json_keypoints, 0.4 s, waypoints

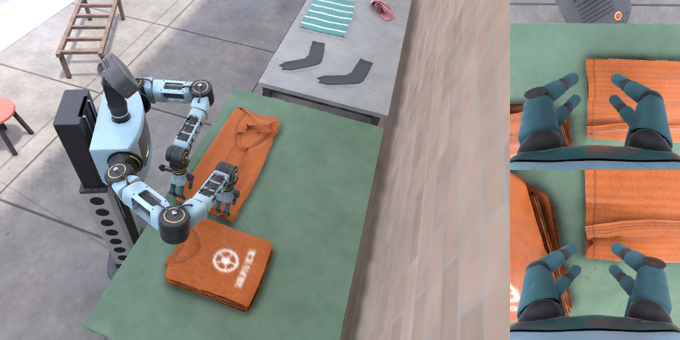R 424 -190 73, 0 0 -100, 43 90 0, 44, tips 19 -31 131, 19 30 131, -19 30 131, -19 -30 131. L 245 -100 73, 0 0 -100, 43 90 0, 43, tips 18 30 131, 19 -30 131, -19 -30 131, -19 30 131. Base. Camera 402 -1081 1366, 9 64 -76, 100 -9 4
{"right": {"points": [423.8, -190.5, 193.2, 410.1, -219.2, 73.1, 437.7, -161.2, 73.3], "thumb": [18.6, -30.5, 130.9], "index": [18.6, 29.9, 130.8], "middle": [-18.6, 29.6, 131.0], "ring": [-18.6, -30.0, 130.9]}, "left": {"points": [244.9, -99.7, 193.4, 258.1, -71.0, 73.4, 231.1, -128.2, 73.4], "thumb": [18.3, 29.6, 131.0], "index": [18.6, -29.8, 130.9], "middle": [-18.6, -30.1, 130.9], "ring": [-18.6, 30.3, 130.9]}, "base": [0.0, 0.0, 0.000]}

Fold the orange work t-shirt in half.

{"right": {"points": [424.2, -188.9, 141.0, 410.8, -217.3, 20.8, 438.3, -159.4, 21.1], "thumb": [19.3, -30.1, 130.9], "index": [18.6, 30.0, 130.8], "middle": [-18.6, 29.8, 131.0], "ring": [-18.6, -30.2, 130.8]}, "left": {"points": [246.0, -93.4, 138.7, 260.1, -64.9, 18.7, 232.4, -122.4, 18.8], "thumb": [18.3, 29.8, 131.0], "index": [18.6, -30.4, 130.9], "middle": [-18.6, -30.9, 131.7], "ring": [-18.6, 31.1, 131.6]}, "base": [0.0, 0.1, 0.000]}
